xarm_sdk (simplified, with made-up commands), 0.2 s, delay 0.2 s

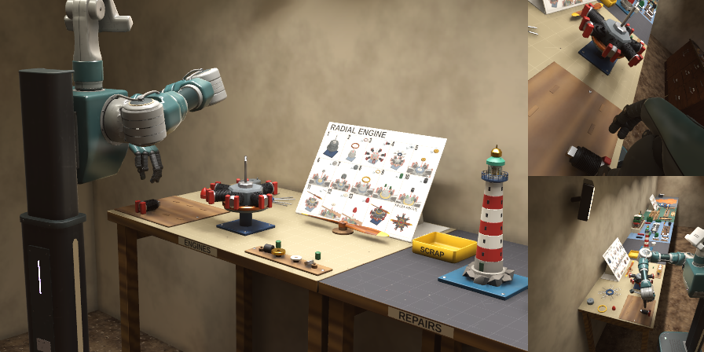R 382 78 913, 0 -2 -100, -28 -96 2, 43, tips 15 18 124, 24 76 126, 6 76 125, -10 41 66, -21 39 60. Base. Camera -1440 -1361 1433, 85 48 -22, 50 -87 0
arm.set_servo_cartesian([382.0, 78.4, 912.9, 179.1, 0.0, -16.4])
arm.set_gripper_position(381)
arm.move_thumb(15.0, 17.6, 124.3)
arm.move_index(23.5, 75.6, 125.5)
arm.move_middle(6.3, 75.7, 124.9)
arm.move_ring(-9.8, 40.6, 66.5)
arm.move_little(-20.9, 39.4, 60.0)
base.move(0.0, 0.0, 0.0)

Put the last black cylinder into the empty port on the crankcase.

arm.set_servo_cartesian([381.4, 79.6, 899.5, 179.2, 0.1, -15.8])
arm.set_gripper_position(385)
arm.move_thumb(15.2, 17.4, 124.4)
arm.move_index(23.6, 75.3, 125.5)
arm.move_middle(6.3, 75.6, 124.9)
arm.move_ring(-9.8, 40.6, 66.6)
arm.move_little(-21.5, 39.5, 60.2)
base.move(-0.1, 0.0, 0.0)
